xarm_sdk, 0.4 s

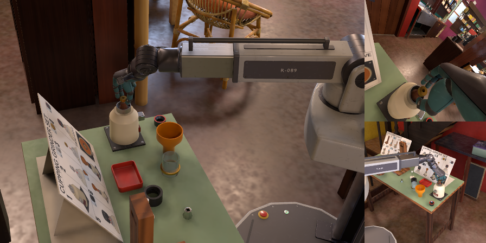R 739 107 177, 0 2 -100, 83 -56 -1, 33, tips 15 24 122, 24 71 123, 6 72 123, -8 31 78, -18 32 70. Camera 229 1256 1132, 19 -74 -64, -95 -30 6
arm.set_servo_cartesian([739.5, 106.7, 177.0, -179.2, -0.7, 55.7])
arm.set_gripper_position(297)
arm.move_thumb(15.0, 23.9, 122.2)
arm.move_index(24.1, 71.4, 122.8)
arm.move_middle(6.3, 71.6, 123.3)
arm.move_ring(-8.4, 31.3, 77.8)
arm.move_little(-18.2, 32.0, 70.2)

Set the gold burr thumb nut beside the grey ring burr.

arm.set_servo_cartesian([739.7, 106.4, 178.2, -179.8, 0.1, 6.7])
arm.set_gripper_position(195)
arm.move_thumb(15.0, 29.5, 122.2)
arm.move_index(24.1, 68.4, 122.8)
arm.move_middle(6.3, 64.2, 123.3)
arm.move_ring(-8.3, 31.2, 77.3)
arm.move_little(-17.7, 32.1, 70.8)
